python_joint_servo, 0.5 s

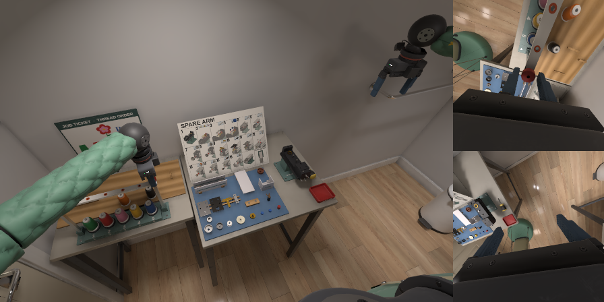R joints 86 58 -79 106 -90 98 -132, 755 -341 1289, 0 0 -100, 0 -100 0, 110. L joints 47 82 -59 111 80 -80 135, 619 570 1083, 0 0 -100, 96 28 0, 37. Torso joints 896. Base. Camera 125 361 1722, 68 -9 -73, -13 -99 0
right.servo_j([1.508, 1.019, -1.380, 1.857, -1.568, 1.708, -2.307])
right.gripper.move(0.110)
left.servo_j([0.813, 1.430, -1.035, 1.944, 1.399, -1.399, 2.357])
left.gripper.move(0.037)
torso.move(0.896)
base.move(0.000, 0.000, 0.000)

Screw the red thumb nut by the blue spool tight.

left.servo_j([0.793, 1.428, -1.014, 1.945, 1.398, -1.401, 2.839])
left.gripper.move(0.000)
